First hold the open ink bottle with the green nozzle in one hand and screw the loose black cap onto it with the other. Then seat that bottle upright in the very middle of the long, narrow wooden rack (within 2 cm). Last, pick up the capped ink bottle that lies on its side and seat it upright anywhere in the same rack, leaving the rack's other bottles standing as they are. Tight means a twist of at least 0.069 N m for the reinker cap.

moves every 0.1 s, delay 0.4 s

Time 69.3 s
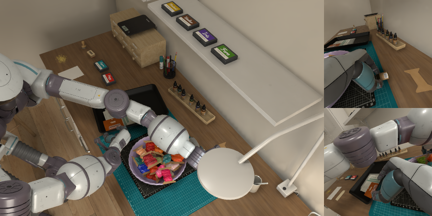C550 R437802467453552571583500555027t521525653i522591654m509554593e385714338 L542837460534592520551500414009t521464653i524424655m509446586e444768483

L508492520495519513500t501495499i501505499
L509497522495520515500m500500501
L509497521496520515500t500496499i500504499m500500503
L509497521497521514500i500504499m500500504e502492517
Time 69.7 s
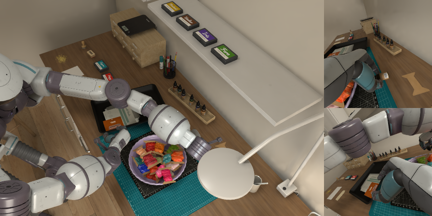C550 R437802467453552571583500555027t521525653i522591654m509554593e385714338 L543824463529595514541501409010t522464653i524423655m509445580e446759491

R500500500 L510498521498521514500t501496499e501494511
L509498520500521515500m500500503
R500501499 L508500519501521515500
L510498518502521514500t501494499i501506499m500501500
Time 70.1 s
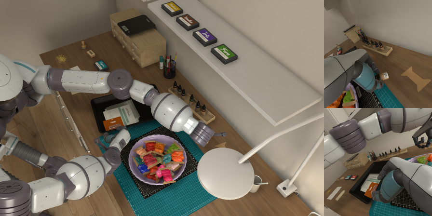C550 R437802467453552571583500555027t521525653i522591654m509554593e385714338 L546823472510599502512501401011t522465653i524423655m509445581e448755502

L509498519504521514500t501493498i501507498m500500498
L508498518505521513500t501492498i501508498m500500497
L508499517506520513500i501507498m500500497
L509499518507520513500t501491498i501508498m500499497
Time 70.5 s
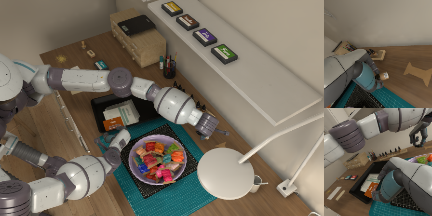C550 R437802467453552571583500555027t521525653i522591654m509554593e385714338 L549822481488599502481500402011t522465653i523423655m509445585e448754505

R500500500 L508499516508521512500
L508499516509521511500m500499498
L507500517510521510500
R500500500 L507500516511521510500
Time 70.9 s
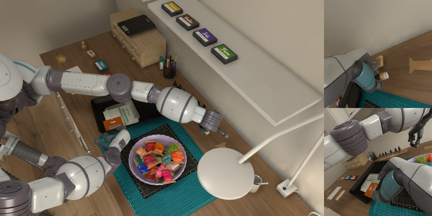C550 R437802467453552571583500555027t521525653i522591654m509554593e385714338 L552821489470594516452500412010t522465653i523423655m509445581e447757499

L507499518512521509500t501493499i501507498e503489522
R500500501 L506500516512521508500t501494499i501506498
L505500518513521507500t501493499i501507498
L504500517513521506500t501494499i501505499e503488535
